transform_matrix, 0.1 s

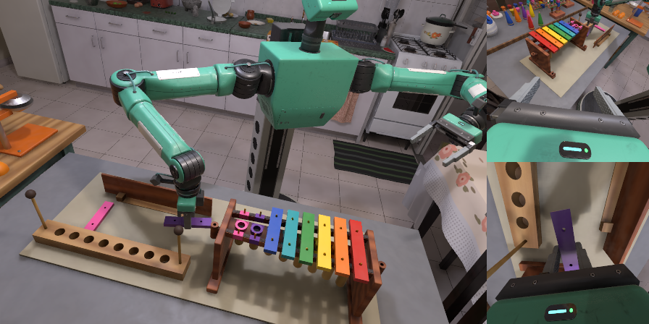R 444 -514 104, 0 0 -100, -97 26 0, 31. L 544 186 358, 6 -81 -59, -100 -7 0, 110. Base. Camera 1070 -603 811, -75 29 -60, 29 95 10
right matrix: -0.256 -0.967 0.003 0.444 -0.967 0.256 0.002 -0.514 -0.003 -0.002 -1.000 0.104; gripper: 0.031
left matrix: 0.044 -0.997 0.057 0.544 -0.584 -0.072 -0.808 0.186 0.810 0.002 -0.586 0.358; gripper: 0.110
base: 0.000 0.000 0.000

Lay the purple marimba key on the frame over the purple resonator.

right matrix: -0.101 -0.995 -0.006 0.446 -0.995 0.101 -0.001 -0.511 0.002 0.006 -1.000 0.143; gripper: 0.025
left matrix: 0.044 -0.997 0.057 0.544 -0.585 -0.072 -0.808 0.186 0.810 0.002 -0.587 0.358
